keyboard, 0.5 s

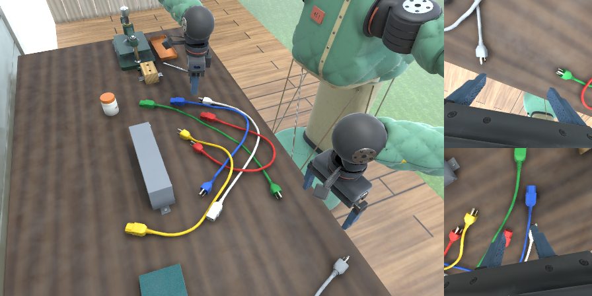R -84 600 814, -12 99 2, -12 -4 99, 46. L 241 590 371, 0 100 0, -54 0 84, 110. Camera 712, 1 74 67, 100 -1 0

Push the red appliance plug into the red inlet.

R> d30 f29 s25 e19 j5
